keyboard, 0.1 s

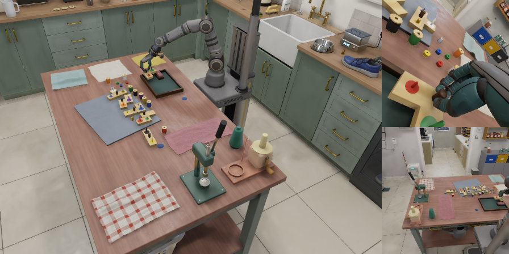R -266 1010 1755, -2 100 -2, -96 -2 -27, 6, tips 12 30 104, 20 49 105, 4 46 104. Base. Camera 1084, 2 65 76, 100 -4 0

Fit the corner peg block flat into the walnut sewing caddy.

> f1 j1 x6
